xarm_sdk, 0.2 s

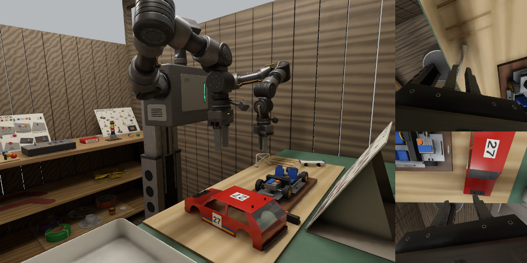R 416 -250 1046, 1 1 -100, 13 -99 -1, 54. L 401 188 945, 0 0 -100, 79 -61 0, 19. Base. Camera 787 -906 1215, -58 80 -16, 82 58 -3
right.set_servo_cartesian([416.1, -250.1, 1046.4, -179.7, -0.4, 7.5])
right.set_gripper_position(415)
left.set_servo_cartesian([400.9, 188.1, 945.1, -179.9, -0.2, 52.1])
left.set_gripper_position(148)
base.move(0.0, 0.0, 0.0)

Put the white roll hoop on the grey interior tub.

right.set_servo_cartesian([400.3, -278.3, 1045.4, -179.9, 0.1, 7.5])
left.set_servo_cartesian([401.4, 188.4, 944.6, -179.9, -0.2, 52.1])
